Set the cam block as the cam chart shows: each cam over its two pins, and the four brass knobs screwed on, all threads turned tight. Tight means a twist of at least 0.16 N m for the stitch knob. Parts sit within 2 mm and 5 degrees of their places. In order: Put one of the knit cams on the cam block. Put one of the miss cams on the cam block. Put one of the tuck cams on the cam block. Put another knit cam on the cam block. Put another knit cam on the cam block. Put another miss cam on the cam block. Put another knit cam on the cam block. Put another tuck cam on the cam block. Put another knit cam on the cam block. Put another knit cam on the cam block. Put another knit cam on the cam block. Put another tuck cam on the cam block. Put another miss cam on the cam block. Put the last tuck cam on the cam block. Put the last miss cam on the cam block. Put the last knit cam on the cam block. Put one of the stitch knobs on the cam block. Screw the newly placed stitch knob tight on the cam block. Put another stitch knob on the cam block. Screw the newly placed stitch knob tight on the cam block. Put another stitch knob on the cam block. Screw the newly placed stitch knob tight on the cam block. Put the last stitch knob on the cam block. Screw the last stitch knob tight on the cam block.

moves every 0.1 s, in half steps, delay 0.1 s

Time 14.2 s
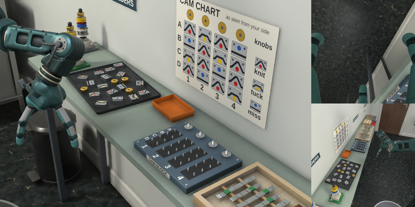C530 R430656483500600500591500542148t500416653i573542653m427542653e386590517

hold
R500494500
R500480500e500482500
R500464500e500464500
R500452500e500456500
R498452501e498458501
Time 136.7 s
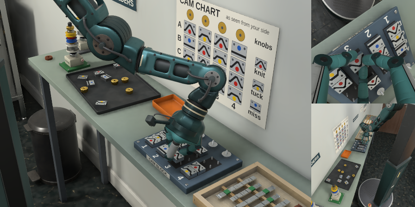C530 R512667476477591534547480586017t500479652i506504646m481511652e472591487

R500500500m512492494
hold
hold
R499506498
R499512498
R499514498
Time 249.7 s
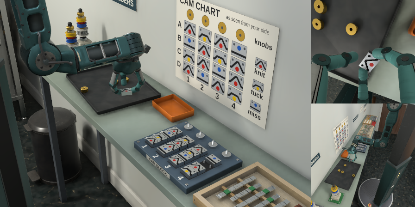C530 R475664563491596527523528407032t500481649i524514652m477513652e425608501

R551474445500522504500t500499500i487492494m513493494
R556478436498526505500i488493495m512493495
R560484427497530504500
R564486421497532504500i487493495
R568488414496534502500t500501500i486492494m514492494
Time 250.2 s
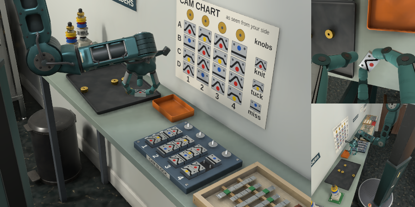C530 R490658546494596529499529404033t500481649i524514652m477513652e429608501

R570492409498536501500
R569496407498538501500
R568498405498538501500
R566502402497538499500t500499500i487492494m513493494
R566504402498538496500i488493495m512493495
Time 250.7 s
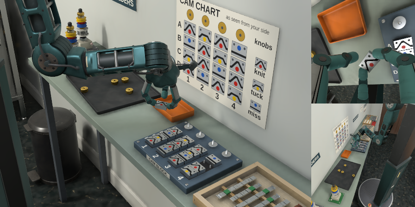C530 R510657518503596529463528411032t500481649i524514652m477513652e436607497

R564506403498536496500
R560510403496536497500i487493495
R553516408496534497500t500501500i486492494m514492494
R549518412496532497500
R543522419496530495500
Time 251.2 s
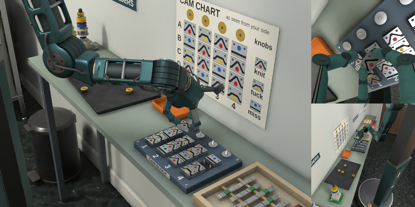C530 R524660495513596525439528426032t500481649i524514652m477513652e445605491

R538526426494528496500
R531528434495524498500t500499500i487493495m513492494
R526526443493522499500m512493494
R520524455493518499500i488493495m512493495
R513520467496512500500
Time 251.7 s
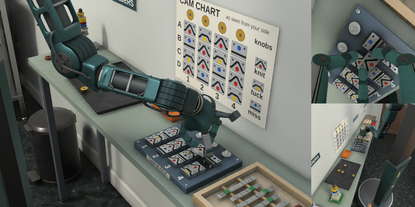C530 R533667477520597517424526440033t500481649i524514652m477513652e451602485

R506510484497506499500t500501500i486492494m513492494
Rm514492494
hold
hold
R500500500t500499500i487492494m513492494
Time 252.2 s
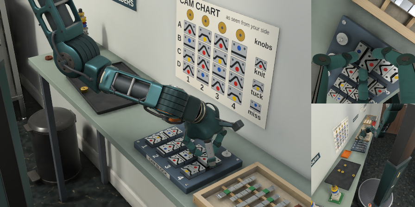C530 R535669474521597515422526443032t500482649i524514652m477513652e452602485

Ri487493495m512493495
R502504499i488493495
R502510499498500501500i487493495m513493494
R502516499496500502500t500501500i486492494m514492494
R500518500
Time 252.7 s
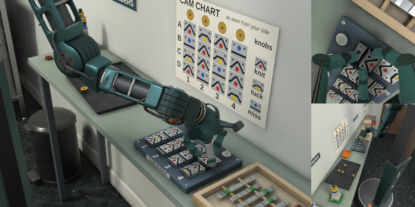C530 R535670473520597514422525443033t500481649i524514651m477513651e453601484

R503518501
R503520501
R503518501
hold
hold
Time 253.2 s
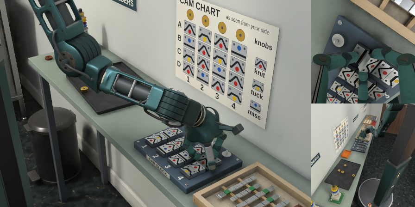C530 R535672473520597513422524443032t500482649i524514651m477513651e453601484

R502508504
R501502502
R501496502
R501490502
hold
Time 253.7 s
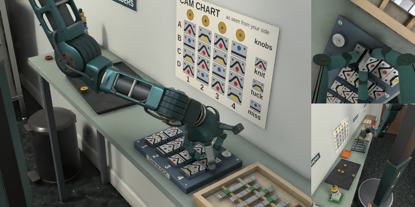C530 R535670473520597513422524443032t500482649i524514651m477513652e453601485

R501496502500500500500
R500498500m514492494
Ri487492495
hold
Rt500499500
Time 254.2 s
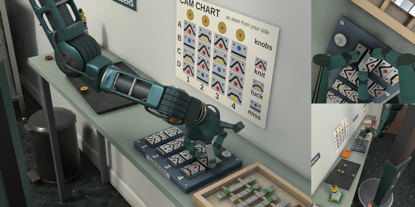C530 R535670473520597513422524443032t500481649i524514652m477513652e453601484

hold
Ri487493495m513492495
R496496506500498500500i487492494m514492494
R493488517502494499500t500501500
R487480528504490500500
R482474542506486499500
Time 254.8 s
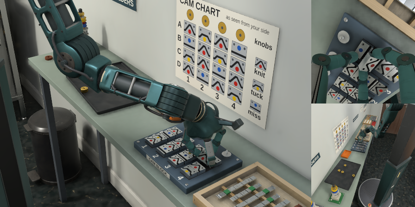C530 R533667478519597516425525439032t500482649i524514651m477513652e451602486

R475472554506480499500
R468472564505476502500i487492495
R463476571504474503500t500499500m513492494
R457480578504472503500i487493495
R451482588504470503500m512493495
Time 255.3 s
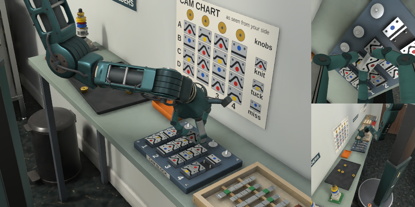C530 R523661496514596524440527424033t500481649i524514652m477513652e444605492

R447486592504468503500m513492494
R441490595502468504500t500501500i486492494m514492494
R437494596502466504500
R434498598502464504500
R434500598503464501500
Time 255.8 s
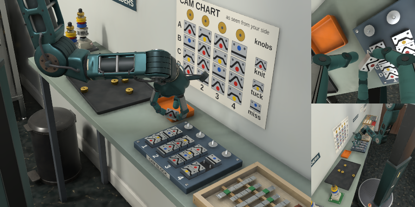C530 R507659523503596527466526410032t500482649i524514652m477513652e434607498

R433502596503464501500t500499500i487492495m513492494
R431504593503464501500i487493495m513493495
R430506591502464499500i488493495m512493495
R432510586504466498500i487492494m513492494
R436514579504468498500t500501500
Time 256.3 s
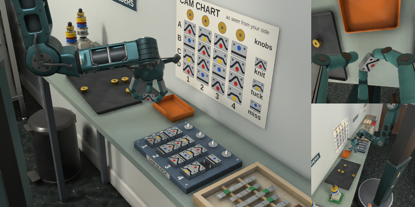C530 R488661547495596528497528404033t500481649i524514652m477513652e426608500

R440516573503470496500i486492494m514492494
R443520567501474497500
R448524558501478497500
R455526550500480496500t500499500i487492495m513492494
R464526540500484496500i487493495
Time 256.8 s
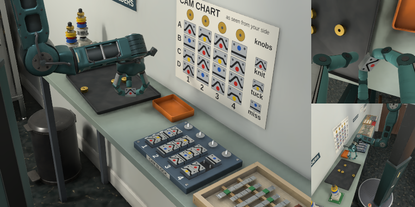C530 R474667563492596526520527406032t500481649i524514652m477513652e424608500

R471524532501488497500i488493495m512493495
R476520525501490497500i487492495m513492494
R485514516499494498500t500501500i486492494m514492494
R494506505
R498500501
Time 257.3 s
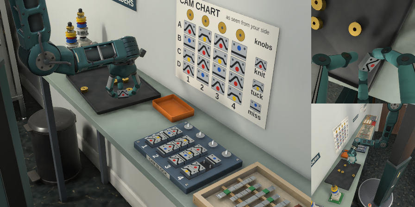C530 R470671568492597524526526407032t500481649i524514652m477513652e424608501

hold
Rt500499500i487492495m513492494
Ri487493495m513493495
R500504500i488493495m512493495
R500516500i487493495m513493494
R500522500t500501500i486492494m514492494
R500522500
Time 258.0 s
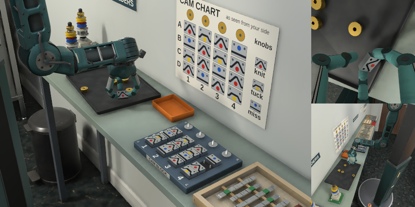C530 R469673568492597525526526407033t500481649i524514652m477513652e425608501

R502516499
hold
Rt500499500i487492495m513492494
Ri487493495m513493495
Ri488493495m512493495
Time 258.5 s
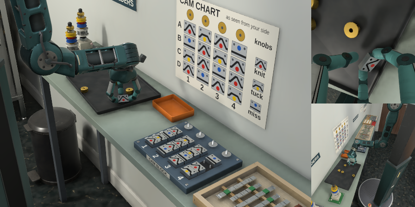C530 R470676568492597525526526407033t500480649i524514652m477513652e425608501

Rt500498501i489494496m511494496
R500498500t500493502i495497498m504498498
Rt500487503i503502500m496502500
Rt500486503i506503501m493504501
R500498500i506504501m493504501
R500496500
Ri502501500m498501500
